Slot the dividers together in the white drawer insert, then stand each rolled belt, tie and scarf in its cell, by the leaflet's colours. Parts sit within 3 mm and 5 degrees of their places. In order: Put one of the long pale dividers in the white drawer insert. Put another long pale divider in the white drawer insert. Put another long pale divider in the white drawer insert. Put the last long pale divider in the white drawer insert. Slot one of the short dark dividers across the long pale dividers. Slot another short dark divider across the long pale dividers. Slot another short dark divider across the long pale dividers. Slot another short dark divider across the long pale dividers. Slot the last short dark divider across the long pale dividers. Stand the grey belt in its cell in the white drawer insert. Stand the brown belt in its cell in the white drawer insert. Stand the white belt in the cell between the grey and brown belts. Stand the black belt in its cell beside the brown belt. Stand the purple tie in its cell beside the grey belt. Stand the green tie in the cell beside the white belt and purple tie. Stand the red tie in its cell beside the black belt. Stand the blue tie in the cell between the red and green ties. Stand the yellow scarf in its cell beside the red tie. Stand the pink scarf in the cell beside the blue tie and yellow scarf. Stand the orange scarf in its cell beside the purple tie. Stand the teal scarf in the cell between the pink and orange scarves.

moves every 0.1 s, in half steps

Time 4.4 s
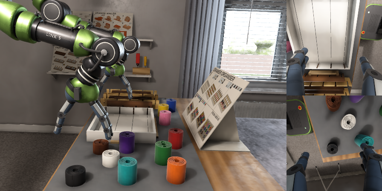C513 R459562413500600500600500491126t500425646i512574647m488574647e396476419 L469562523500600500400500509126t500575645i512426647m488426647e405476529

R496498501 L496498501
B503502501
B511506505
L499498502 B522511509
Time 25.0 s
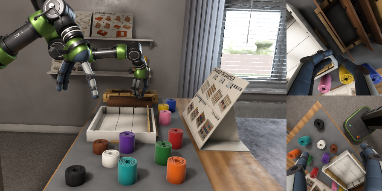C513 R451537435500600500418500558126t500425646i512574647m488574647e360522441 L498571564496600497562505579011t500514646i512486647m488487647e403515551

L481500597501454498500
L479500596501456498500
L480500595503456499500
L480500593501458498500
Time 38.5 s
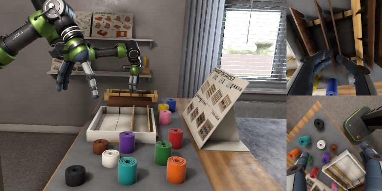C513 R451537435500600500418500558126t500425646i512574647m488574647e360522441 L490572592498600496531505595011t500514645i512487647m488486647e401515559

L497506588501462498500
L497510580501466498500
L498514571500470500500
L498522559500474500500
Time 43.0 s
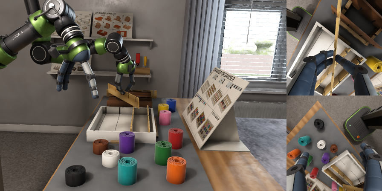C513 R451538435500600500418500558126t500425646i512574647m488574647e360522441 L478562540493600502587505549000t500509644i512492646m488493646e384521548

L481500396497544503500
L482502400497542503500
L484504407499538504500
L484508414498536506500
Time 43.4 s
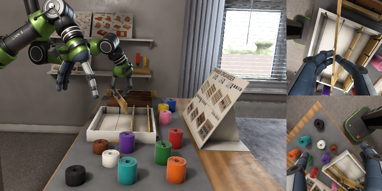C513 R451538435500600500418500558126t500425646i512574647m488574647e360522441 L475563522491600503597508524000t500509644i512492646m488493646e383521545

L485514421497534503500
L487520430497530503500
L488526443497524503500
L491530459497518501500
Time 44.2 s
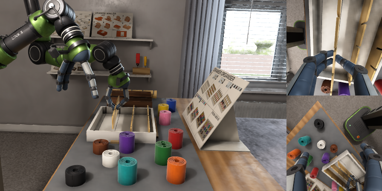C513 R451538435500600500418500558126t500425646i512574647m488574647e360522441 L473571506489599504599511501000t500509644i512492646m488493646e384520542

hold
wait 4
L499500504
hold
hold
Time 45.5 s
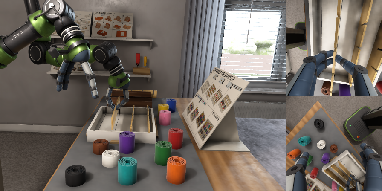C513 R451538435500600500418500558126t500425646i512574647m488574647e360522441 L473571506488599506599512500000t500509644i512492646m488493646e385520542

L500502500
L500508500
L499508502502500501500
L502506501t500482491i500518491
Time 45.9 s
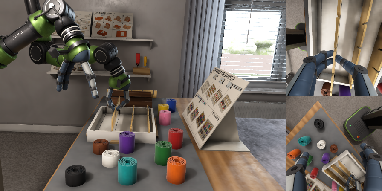C513 R451538435500600500418500558126t500425646i512574647m488574647e360522441 L473572506487599507599513499000t500509644i512492646m488493646e386520542

L504502501
L504502499
L502506501498500499500
L498508499496500499500
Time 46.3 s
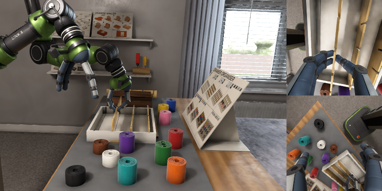C513 R451538435500600500418500558126t500425646i512574647m488574647e360522441 L474573506487599507599513499000t500509644i512493646m488493646e386520541

L494506500
L494504500
L494502500
L494502500
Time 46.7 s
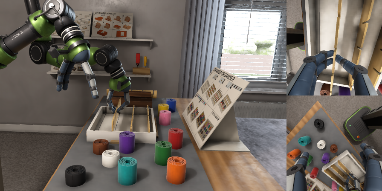C513 R451538435500600500418500558126t500425646i512574647m488574647e360522441 L473574506487599506599513499000t500509644i512493646m488493646e386520542

L496502501
L499504502497500501500
L501506503
L501508504
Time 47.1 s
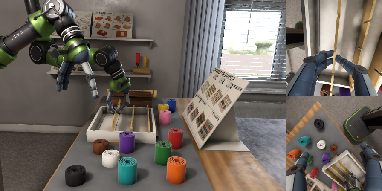C513 R451538435500600500418500558126t500425646i512574647m488574647e360522441 L473575506487599505599513499000t500509644i512493646m488493646e385520542

hold
L497502501
hold
hold
L497514501498500499500
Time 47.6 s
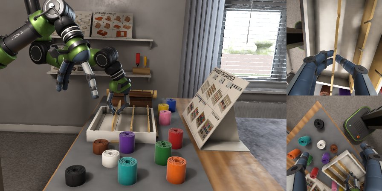C513 R451538435500600500418500558126t500425646i512574647m488574647e360522441 L473576506487599505599513499000t500509644i512493646m488493646e385520542

L497528501
L497534501499500497500
L497526501
L497516501
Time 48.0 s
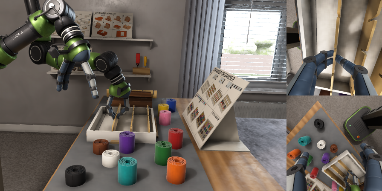C513 R451538435500600500418500558126t500425646i512574647m488574647e360522441 L473582506488599504599513499000t500509644i512493646m488493646e385520542

hold
hold
hold
Lt500491496i500509496m500509496
Lt500501500i500501500m500501500
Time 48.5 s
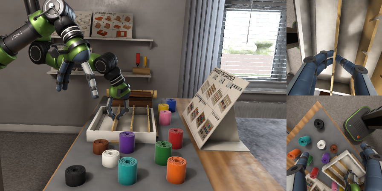C513 R451538435500600500418500558126t500425646i512574647m488574647e360522441 L473582506488599504599512499000t500509644i512493646m488493646e385520543

Lt500501500i500499500m500499500
Lt500502500i500497500m500497500
Lt500502500i500497500m500497500
hold
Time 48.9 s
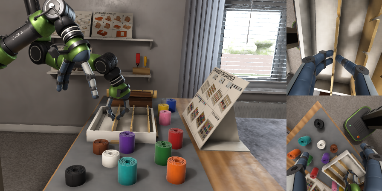C513 R451538435500600500418500558126t500425646i512574647m488574647e360522441 L473583506488599504599512499006t500512645i512489646m488490647e385520543

Li500498500m500498500
Li500498500m500497500
L499488502t500501501i500498500
L499472502
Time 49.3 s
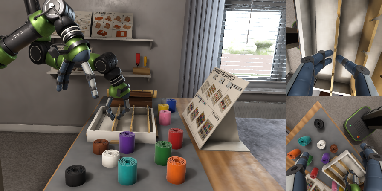C513 R451538435500600500418500558126t500425646i512574647m488574647e360522441 L473582506488599504599512499009t500514645i512487647m488487647e385520543

L501456515500494500500
L503450539500486500500t500501500
L506454568501478498500
L511466591501470496500
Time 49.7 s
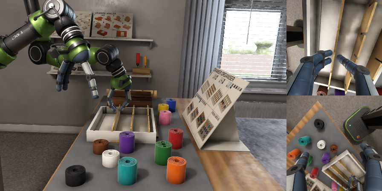C513 R451538435500600500418500558126t500425646i512574647m488574647e360522441 L474573514488599503599511508011t500514645i512487647m488487647e384521544

L511478608503464497500
L514488617503460497500
L513492625504458495500
L514498630504456495500
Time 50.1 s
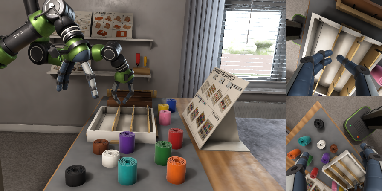C513 R451538435500600500418500558126t500425646i512574647m488574647e360522441 L477571535490600501594509533011t500515645i512487647m488487647e382521548

L515498632504454495500
L515498632503454497500
L517498633503454497500
L515500632503454497500
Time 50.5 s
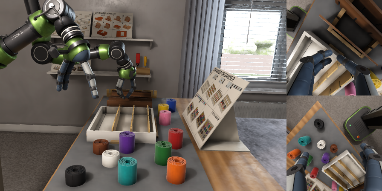C513 R451537435500600500418500558126t500425646i512574647m488574647e360522441 L480571559492600500581507558011t500515645i512487647m488487647e383521551

L515500632502454494500
L515498632502454494500
L515498632501454496500
L517498633503456497500
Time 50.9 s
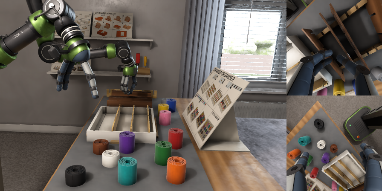C513 R451537435500600500418500558126t500425646i512574647m488574647e360522441 L483571583495600498561505579011t500515645i512487647m488487647e389520555

L515498632503456499500
L515498632501454498500
L516498631501454496500
L514500628501456496500
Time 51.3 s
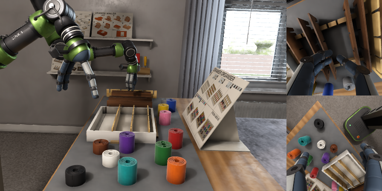C513 R451537435500600500418500558126t500425646i512574647m488574647e360522441 L486572607497600497537504593011t500515645i512487647m488487647e398516562

L514502622501458498500
L513502615501460498500
L512506604501464498500
L510512593501468498500
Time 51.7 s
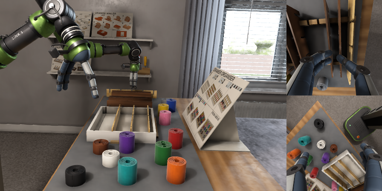C513 R451537435500600500418500558126t500425646i512574647m488574647e360522441 L489573627499600496513505599011t500515645i512487647m488487647e409510572

L507518577501474498500
L506524561501478498500
L504530542501484498500
L501532522
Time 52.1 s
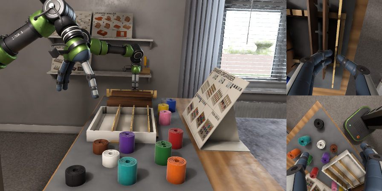C513 R451537435500600500418500558126t500425646i512574647m488574647e360522441 L490578638500600495501505600011t500515645i512487647m488487647e416503580

L497528508
L497520501
L498512499
hold
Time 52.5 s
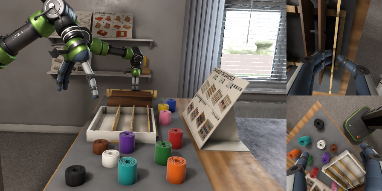C513 R451537435500600500418500558126t500425646i512574647m488574647e360522441 L490582639500600495500505600011t500515645i512487647m488487647e418501582

hold
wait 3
L497496497
L498496495
hold
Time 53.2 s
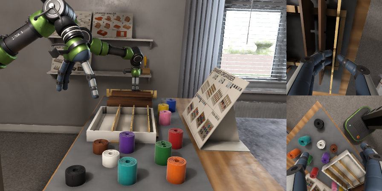C513 R451537435500600500418500558126t500425646i512574647m488574647e360522441 L490582639500600495500505600011t500515645i512487647m488487647e418501581

hold
hold
Lt500496500i500504500m500505500
Lt500495500i500505500
Lt500495500i500505500m500506500
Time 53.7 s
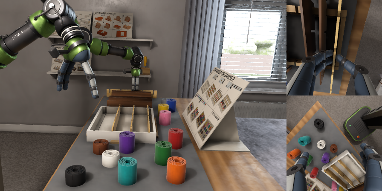C513 R451537435500600500418500558126t500425646i512574647m488574647e360522441 L490582638500600495500505600004t500511646i512490647m488490647e418502581

Lt500495500i500505500m500506500
Lt500499500i500501500m500501500
Lt500491496i500507497m500507497
Lt500483491i500513494m500513493
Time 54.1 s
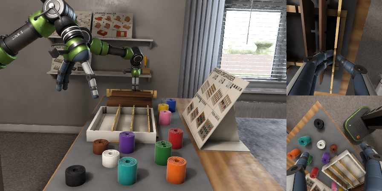C513 R451537435500600500418500558126t500425646i512574647m488574647e360522441 L490582638500600495500505600001t500510646i512492647m488492647e418502581

Lt500478487i500517491m500517490
L498494499t500480488m500517491
L496480499t500480489i500517492
L496460499m500518492
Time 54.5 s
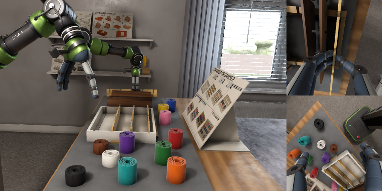C513 R451537435500600500418500558126t500425646i512574647m488574647e360522441 L490580638500600495500505600000t500508644i512492646m488492646e417502581

L497438497
L496424492500502500500
L492422470500510500500
L483432441501520503500
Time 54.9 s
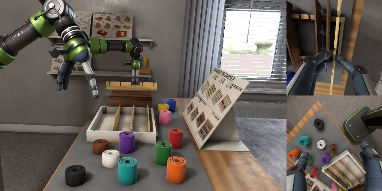C513 R451537435500600500418500558126t500425646i512574647m488574647e360522441 L489568636500600496504504600000t500508644i512492646m488492647e414505579

L475450413501528503500
L471468396501534503500
L468482385501538503500
L466492380501542503500
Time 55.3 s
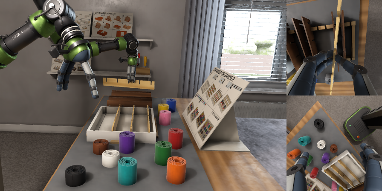C513 R451537435500600500418500558126t500425646i512574647m488574647e360522441 L484562617498600497525503597000t500508644i512492646m488492647e404513568

L465496375499542502500
L464500373499542502500
L466498374499542502500
L466500374499542502500
